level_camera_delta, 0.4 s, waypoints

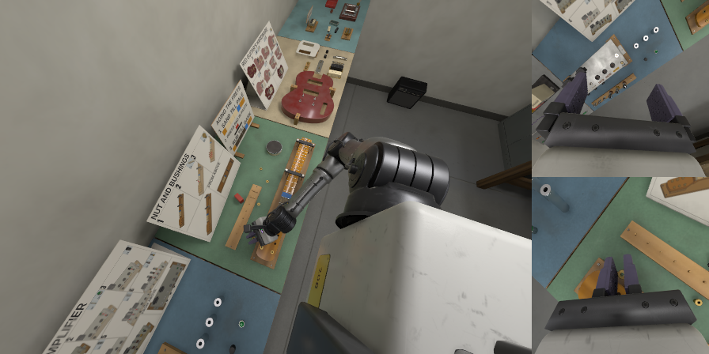R -54 785 86, -65 70 -29, -41 0 91, 14. L -261 355 -362, -18 95 25, 93 8 36, 94. Base. Head -69 66. Camera 890, 0 91 41, 100 0 0

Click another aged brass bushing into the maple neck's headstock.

R580514485500500500486 L500500500 B500500500 E500500
